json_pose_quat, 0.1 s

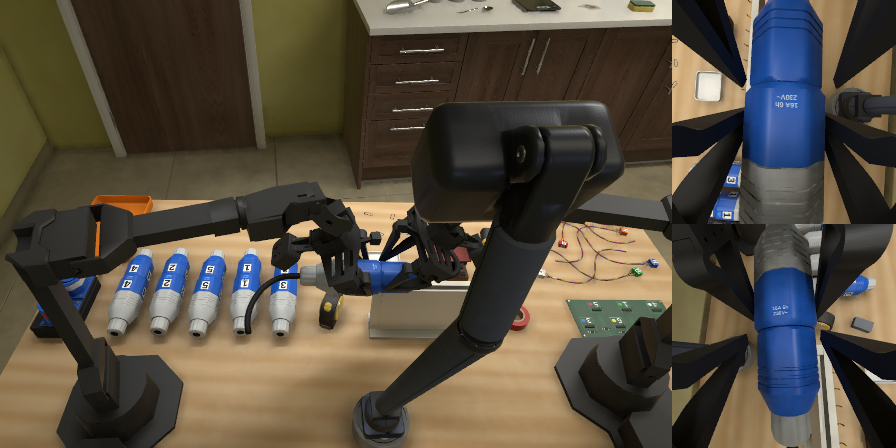R 160 -16 248, -4 60 -80, 100 -2 -7, 66. L 163 24 231, 3 -43 -90, -100 4 -5, 56. Camera -326 113 836, 72 -5 -70, -6 -100 2
{"right": {"position": [0.160, -0.016, 0.248], "rotation": [0.243, -0.683, -0.658, -0.203], "gripper": 0.066}, "left": {"position": [0.163, 0.024, 0.231], "rotation": [0.139, 0.672, -0.707, 0.169], "gripper": 0.056}}

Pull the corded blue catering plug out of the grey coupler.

{"right": {"position": [0.161, -0.013, 0.236], "rotation": [0.243, -0.684, -0.657, -0.203]}, "left": {"position": [0.163, 0.024, 0.230], "rotation": [0.139, 0.672, -0.707, 0.168], "gripper": 0.046}}
